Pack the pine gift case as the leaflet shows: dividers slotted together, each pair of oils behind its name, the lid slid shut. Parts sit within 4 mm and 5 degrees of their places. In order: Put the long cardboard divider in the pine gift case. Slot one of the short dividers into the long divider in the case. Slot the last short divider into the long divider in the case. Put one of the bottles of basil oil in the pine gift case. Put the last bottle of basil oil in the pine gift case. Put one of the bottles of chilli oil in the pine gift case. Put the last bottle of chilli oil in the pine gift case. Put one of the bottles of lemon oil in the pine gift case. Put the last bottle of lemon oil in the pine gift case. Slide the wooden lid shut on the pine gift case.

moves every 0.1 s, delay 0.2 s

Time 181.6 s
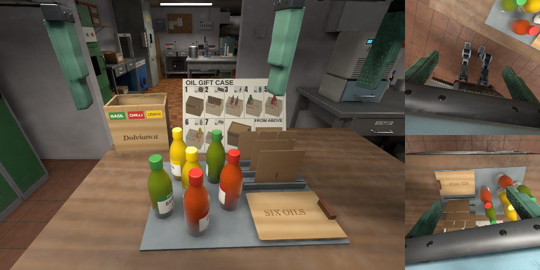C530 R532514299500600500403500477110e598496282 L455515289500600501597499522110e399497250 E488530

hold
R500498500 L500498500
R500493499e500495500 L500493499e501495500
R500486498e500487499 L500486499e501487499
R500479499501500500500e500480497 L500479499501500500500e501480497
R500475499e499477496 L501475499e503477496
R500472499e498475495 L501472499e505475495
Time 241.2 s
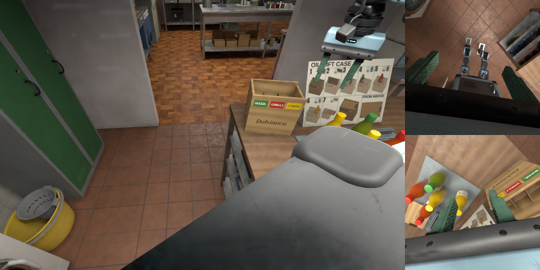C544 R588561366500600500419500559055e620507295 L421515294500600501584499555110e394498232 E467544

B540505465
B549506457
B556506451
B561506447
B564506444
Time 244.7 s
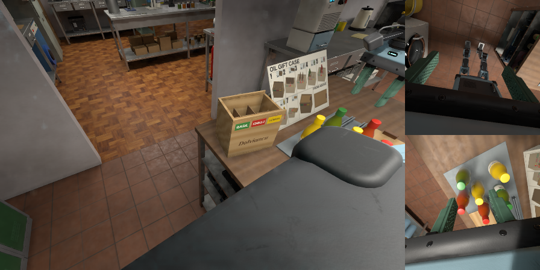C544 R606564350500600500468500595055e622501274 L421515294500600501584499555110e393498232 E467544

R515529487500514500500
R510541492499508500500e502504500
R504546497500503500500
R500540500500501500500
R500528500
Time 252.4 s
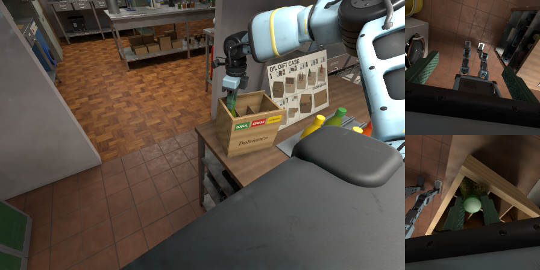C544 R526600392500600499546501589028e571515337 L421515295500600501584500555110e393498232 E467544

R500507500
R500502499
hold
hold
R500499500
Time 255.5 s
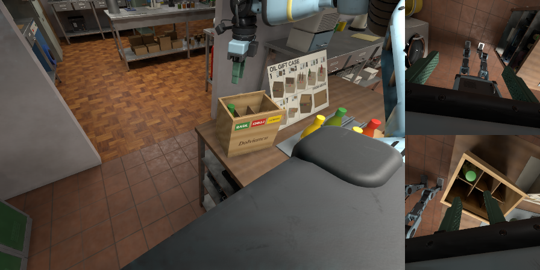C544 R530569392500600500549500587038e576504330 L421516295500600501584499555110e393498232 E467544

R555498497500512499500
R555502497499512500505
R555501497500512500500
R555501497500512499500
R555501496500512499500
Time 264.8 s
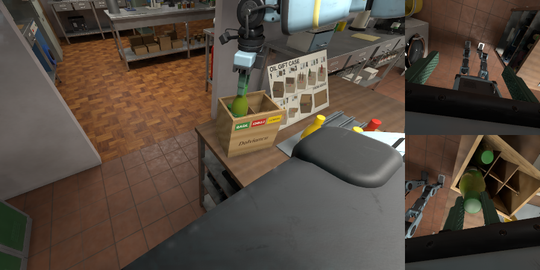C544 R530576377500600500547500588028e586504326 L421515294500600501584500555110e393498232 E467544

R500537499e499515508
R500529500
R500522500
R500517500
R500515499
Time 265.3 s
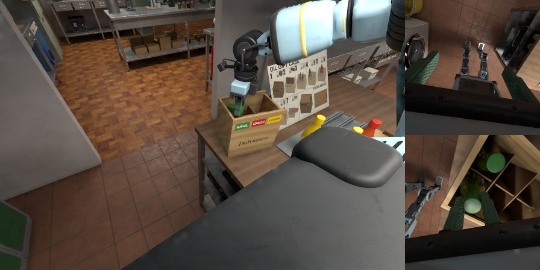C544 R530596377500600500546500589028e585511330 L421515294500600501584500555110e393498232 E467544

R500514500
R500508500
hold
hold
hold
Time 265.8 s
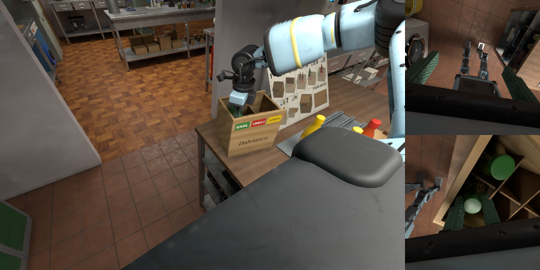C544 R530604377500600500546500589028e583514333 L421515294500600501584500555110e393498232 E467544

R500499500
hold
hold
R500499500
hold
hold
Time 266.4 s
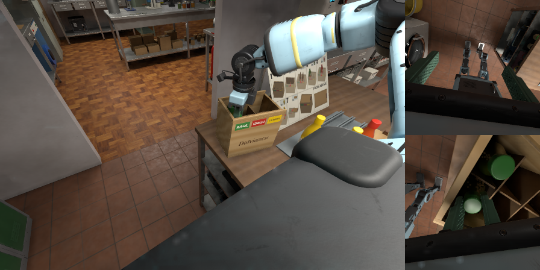C544 R530604377500600500546500589028e583514332 L421515294500600501584500555110e393498232 E467544

hold
hold
hold
R500500500500500500514
R500500500500500500505
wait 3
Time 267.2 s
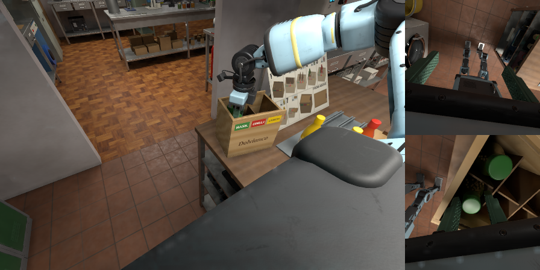C544 R530604377500600500546500589034e583514332 L421515294500600501584500555110e393498232 E467544

hold
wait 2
R500485499
R500469499
R500456500
R501450500
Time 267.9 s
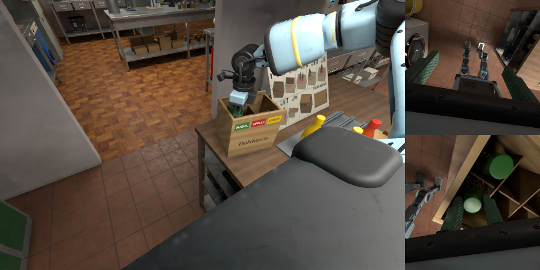C544 R530601376500600500546500589033e584513332 L421515294500600501584500555110e393498232 E467544

R502446499500501500500
R506447498500502500505
R517452494500504499500
R531461490499506499500e526497482
R543476487499509500500
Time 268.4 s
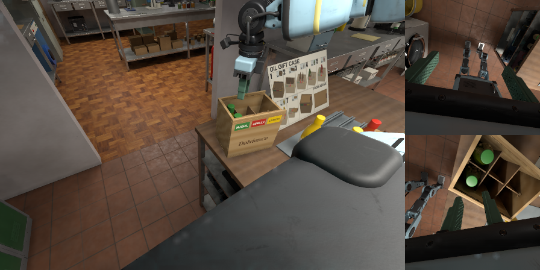C544 R532574376499600501547500588038e588504325 L421515294500600501584500555110e393498232 E467544

R551490486500510500500
R553499485500511499500
R550501485499511499504
R539502487499508500500e532537486
R528502491500506500500e522536493
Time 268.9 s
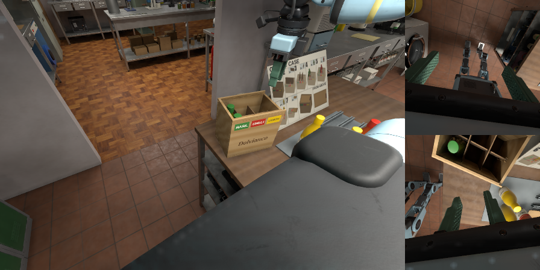C544 R554563370500600501561500580038e607510314 L421515295500600501584499555110e393498232 E467544

R523502493500505499500e516532495
R523501494500505499500e513526494
R523502493499505499500e511513490
R525502492499505499500e511495481
R528501490500505499505e510478472
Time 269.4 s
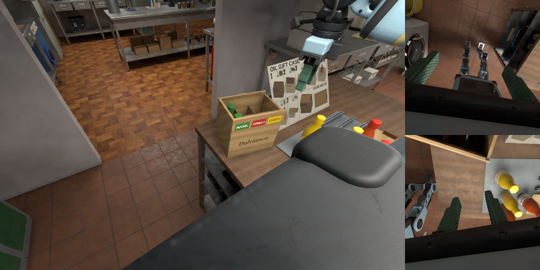C544 R571563365499600501570500572042e620528308 L421515294500600501584499555110e393497232 E467544

R530501490500506500500e508471468
R535501489500508500504e507473466
R545500486500509500500e508479463
R551501484500510500503
R553501484500511500500
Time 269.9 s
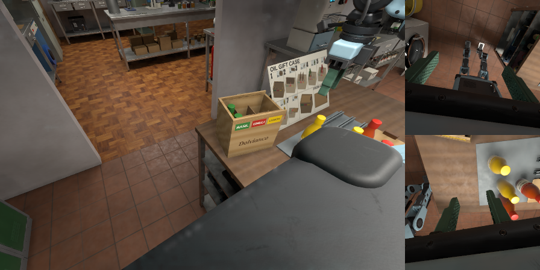C544 R587563360500600500577500563046e625518293 L421515294500600501584499555110e393497232 E467544

R552501483500511500500
R552501483500511500500
R552501483499511499504
R552502484499510499500
R549509485500510500500
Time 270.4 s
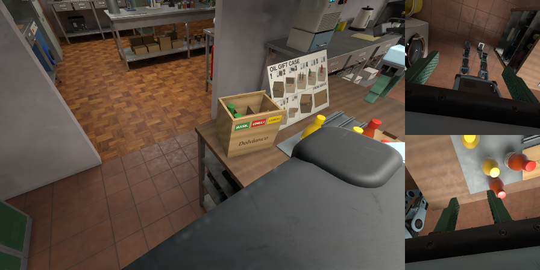C544 R615564351499600500589501546049e629513275 L421515294500600501584499555110e393498232 E467544

R543522487500509500500
R530535491500506499500
R515545496500503499500
R505544499500501499505e505514501
R501536500
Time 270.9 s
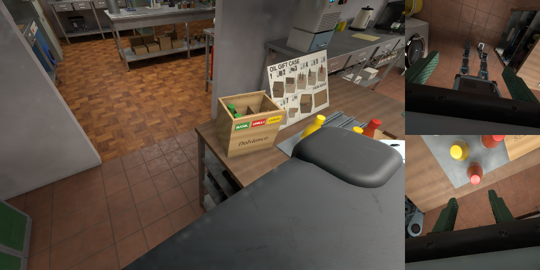C544 R639573344499600500595501531053e631515267 L421515294500600501584499555110e393498232 E467544

R500522500500500500497
R499509499
hold
hold
hold
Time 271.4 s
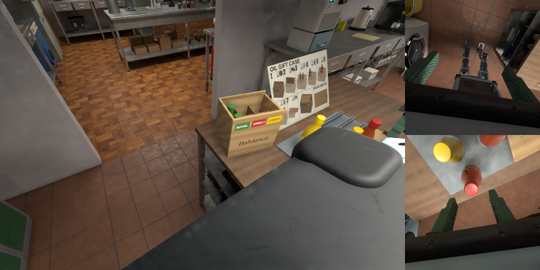C544 R640589344500600500595500530055e632519268 L421515294500600501584500555110e393497232 E467544

hold
hold
R499510501500500500491
R498520502500500499490
R499524501
R500522501
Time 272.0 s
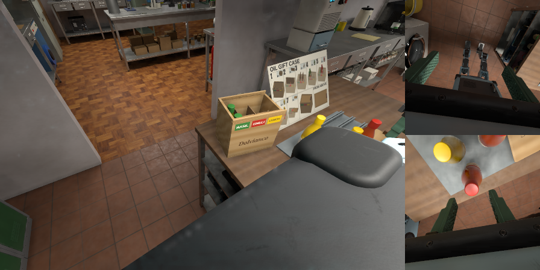C544 R640591344500600500595500530055e632519268 L421515294500600501584500555110e393498232 E467544

R500520500
R500518500
R500511500
hold
hold
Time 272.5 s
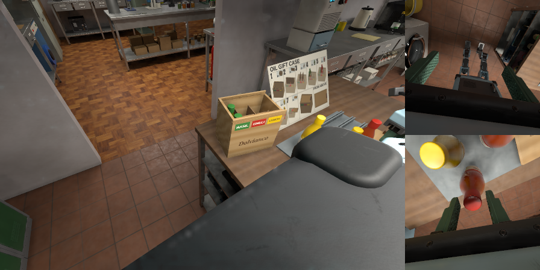C544 R640603344500600500595500530045e633522271 L421515294500600501584500555110e393498232 E467544

R500499500500500500460
R500500500500500500460
R500500500500500500462
hold
hold
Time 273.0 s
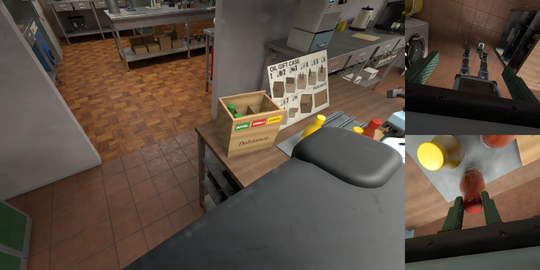C544 R640603344500600500595500530029e633522271 L421515294500600501584500555110e393498232 E467544

hold
R500487500
R500473500e500495493
R500462500e499493491
R499456500e498491492
R499452500
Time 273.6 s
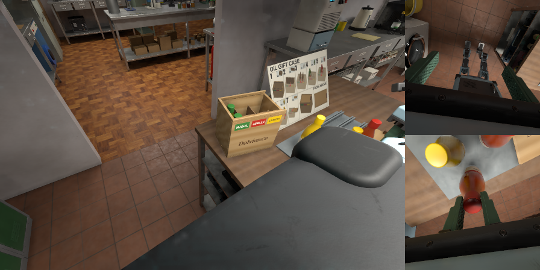C544 R639596344500600499595500530028e633521270 L421515294500600501584500555110e393498232 E467544

R500448500
R500447500
R498447501
R491450505501498500500
R483454509501496500500
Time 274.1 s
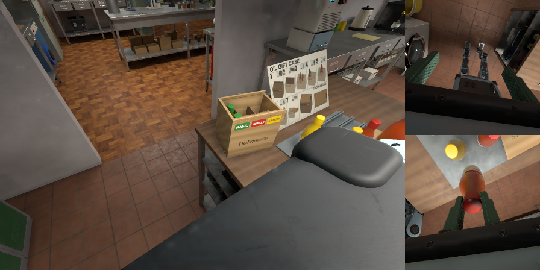C544 R639569344500600499595500530028e630514267 L421515294500600501584500555110e393498232 E467544

R471466516500493500500e495494516
R461479522500491500500
R456490525500490500500
R454496525500490500500
R454498525500490501500
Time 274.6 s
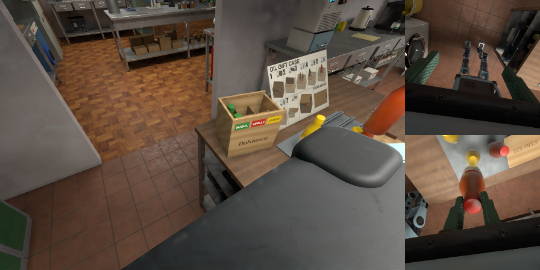C544 R625551352501600500591500541028e627509274 L421515294500600501584500555110e393498232 E467544

R454498525500489501500
R454499525501489500500
R454499525501489500500
R454498524500490500500
R454498525500490500500
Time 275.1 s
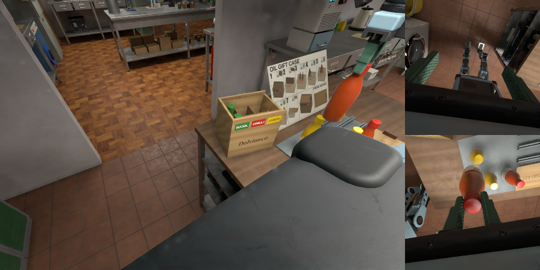C544 R600551365501600500581500558028e622509291 L421515294500600501584500555110e393498232 E467544

R454498525500489500500
R453497525500489500500
R453497525501489500500
R453497525501489500500
R453497525501489500500
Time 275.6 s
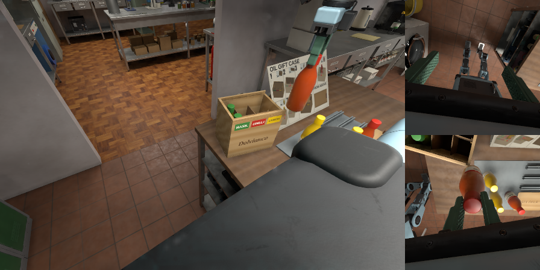C544 R575550379500600499568500573028e609505308 L421515294500600501584500555110e393498232 E467544

R453498525501489500500
R454498525501490500500
R457497523500490500500
R465497518500492500500
R475498513501494500500
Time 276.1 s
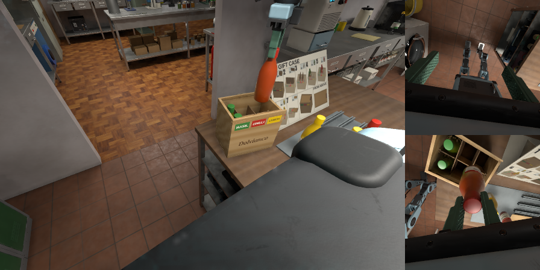C544 R550550392500600499553500585028e587499322 L421515294500600501584500555110e393498232 E467544

R488497507
R497497502
hold
hold
R500509500
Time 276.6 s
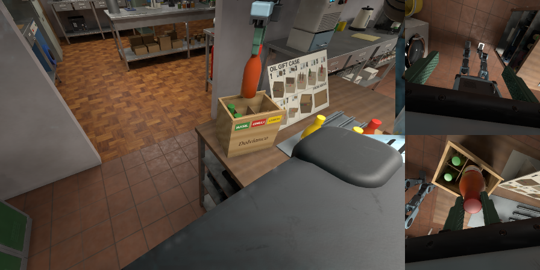C544 R541550397500600500546500589028e574499327 L421515294500600501584500555110e393498232 E467544

R500519500
R501525499
R501525499500501500500
R500525499
R500525500
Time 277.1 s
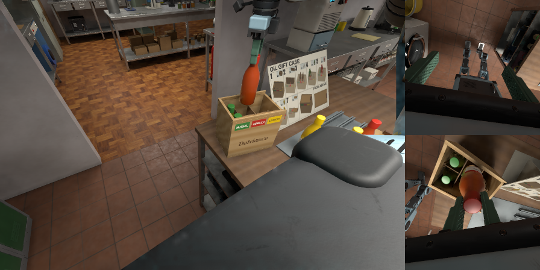C544 R541559397500600500547500589028e576501328 L421515294500600501584500555110e393498232 E467544

R500525500
R500526500
R500528500
R500533499
R500537499
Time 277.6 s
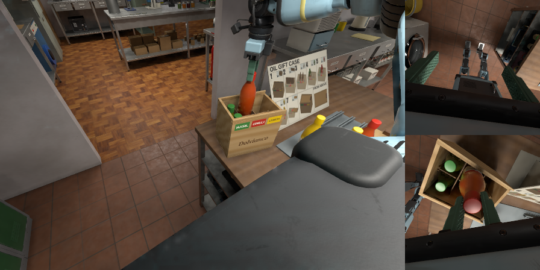C544 R541574397500600500547500588028e578506330 L421515294500600501584500555110e393498232 E467544

R500540499
R500535500
R500528500
R500521500500499500500
R500517499
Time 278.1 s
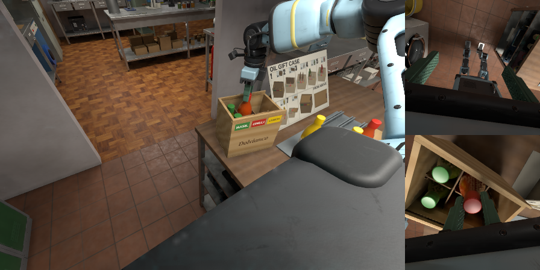C544 R541594396500600500547500588028e578512333 L421515294500600501584500555110e393498232 E467544

R500515499
R500513499
R500508500
hold
hold
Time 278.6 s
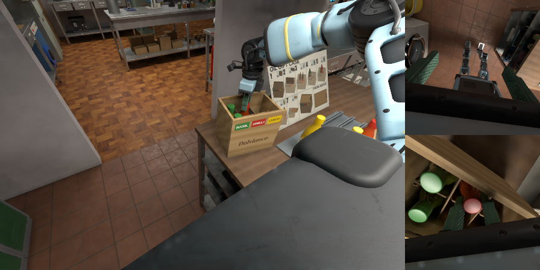C544 R541604396500600500547500589028e577517336 L421515294500600501584500555110e393498232 E467544

hold
R500501500500500500514
R500501500500500500505
hold
hold
hold
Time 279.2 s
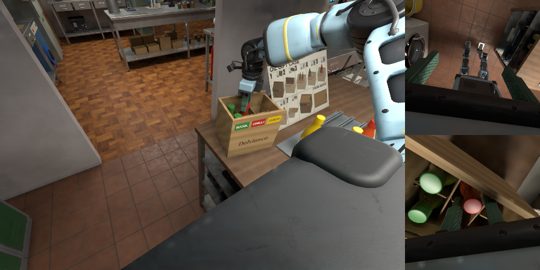C544 R541604397500600500547500588033e577517336 L421515294500600501584500555110e393498232 E467544

hold
R500484500
R500468500
R500455500e506484491
R501449499e507483489
R502446499500501500500 Le501498500
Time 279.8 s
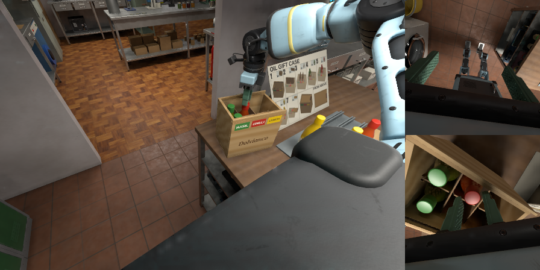C544 R541595396500600500547500589033e578514334 L421515294500600501584500555110e393498232 E467544

R505448499500502500505
R516452496500504500500
R529463492499506499500
R541476490500508499500
R549488488500510500500
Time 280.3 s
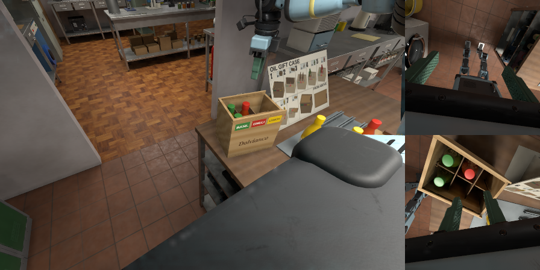C544 R546568395500600500550500586038e582504328 L421515294500600501584499555110e393497232 E467544

R553497487500511500500
R553500487500511500503
R553501487499511500500
R553501487499511500503e533518482
R552501487500511499500
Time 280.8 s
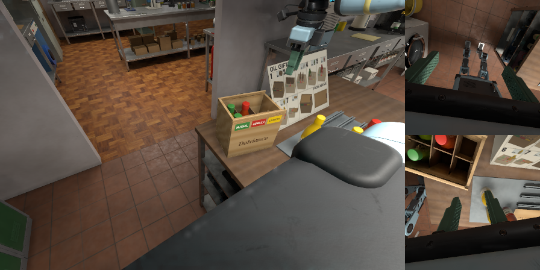C544 R573563389499600501566500575041e600505318 L421515294500600501584499555110e393497232 E467544

R553502487500511499500
R553502487499511499500
R552501487499511500504
R552500487500512500500
R553501486500512499503
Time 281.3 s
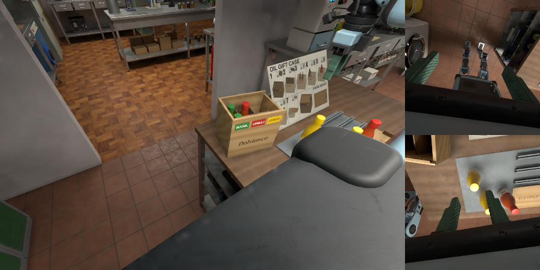C544 R601564382500600500580500560048e616515307 L421515294500600501584499555110e393497232 E467544

R554501486500511499500
R553501486500511499500
R552501487500511499500
R551503487500510500504
R546515488499509500500
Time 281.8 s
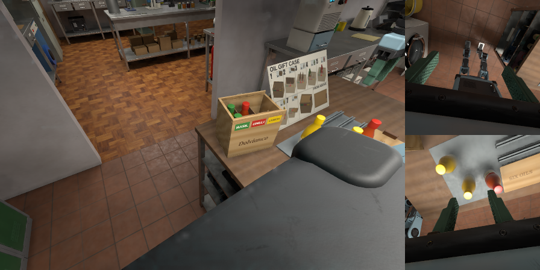C544 R630565375500600500591500542051e622517299 L421515294500600501584499555110e393497232 E467544

R537529491499508499500
R522541496500505499500
R509546499
R502540500
R500528499
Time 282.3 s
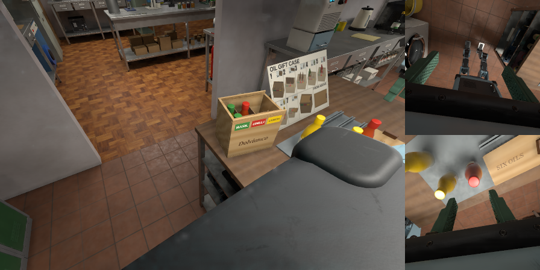C544 R649579371500600500596501529055e625522297 L421515294500600501584500555110e393497232 E467544

R500514499
hold
R499500501
hold
R500502500500500500491
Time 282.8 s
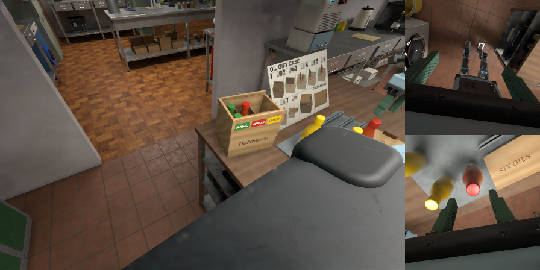C544 R649589370500600500596500529055e626525297 L421515294500600501584500555110e393497232 E467544

R501511499
R501520499500500500490
R501524500
R501523500
R500521500
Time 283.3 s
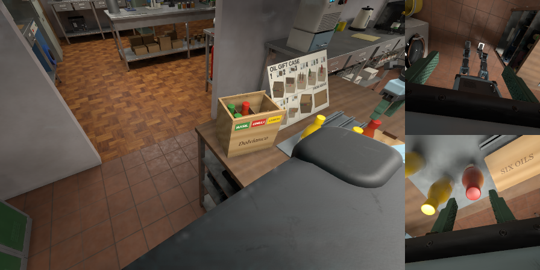C544 R649595370500600500596500529055e626527297 L421515294500600501584500555110e393497232 E467544

R500518500
R500511500
hold
hold
R500499500500500500460
